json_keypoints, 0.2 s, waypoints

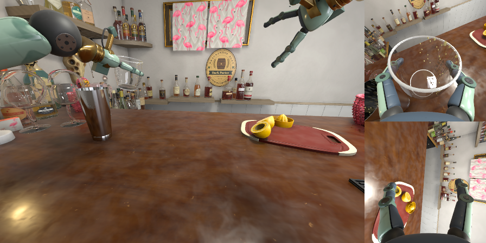R 500 -134 289, 72 50 -49, 50 13 86, 83, tips 0 -50 96, 0 49 97. L 525 210 232, 91 -27 -33, -36 -89 -27, 61, tips 0 36 96, 0 -36 97. Camera 123 12 236, 93 12 -35, 13 -99 0
{"right": {"points": [414.0, -194.1, 347.7, 474.1, -141.2, 244.5, 525.6, -127.8, 332.9], "thumb": [0.0, -49.5, 96.4], "index": [0.0, 49.0, 96.9]}, "left": {"points": [416.7, 242.4, 271.8, 510.7, 174.0, 221.5, 540.1, 246.5, 243.5], "thumb": [0.0, 36.0, 96.3], "index": [0.0, -36.2, 96.8]}}

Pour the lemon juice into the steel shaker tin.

{"right": {"points": [411.7, -197.8, 316.5, 470.1, -132.4, 219.7, 527.9, -139.2, 304.9]}, "left": {"points": [411.6, 198.7, 261.5, 499.0, 121.3, 218.0, 529.7, 179.4, 227.1], "thumb": [0.0, 14.9, 94.6], "index": [0.0, -2.0, 89.9]}}
